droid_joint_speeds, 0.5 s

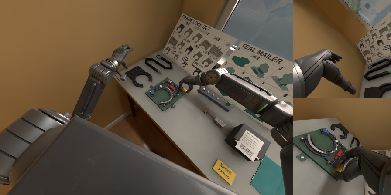R joints 71 27 -87 78 88 -46 -21, 566 -22 847, -1 0 -100, 39 92 0, 27, tips 14 19 104, 20 58 106, 6 58 105, -8 36 47, -18 35 43. L joints -4 28 11 131 18 -46 15, 521 312 997, 70 0 -71, -71 -1 -70, 81, tips 13 10 103, 18 -89 104, 3 -90 105, -11 -90 102, -24 -88 86. Torso joints 712. Base. Camera 117 29 1368, 49 22 -84, 40 -91 0

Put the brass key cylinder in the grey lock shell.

[-0.06, -0.20, 0.02, -0.29, 0.01, 0.03, -0.09, 0.85, 0.000, 0.000, 0.000, 0.000, 0.000, 0.000, 0.000, 0.000, 0.000, 0.000, 0.000, 0.000, 0.000, 0.000, 0.000, 0.00, 0.00, 0.00, 0.00, 0.00, 0.00, 0.00, 0.00, 0.000, 0.000, 0.000, 0.000, 0.000, 0.000, 0.000, 0.000, 0.000, 0.000, 0.000, 0.000, 0.000, 0.000, 0.000, 0.000, 0.000, 0.000, 0.000]
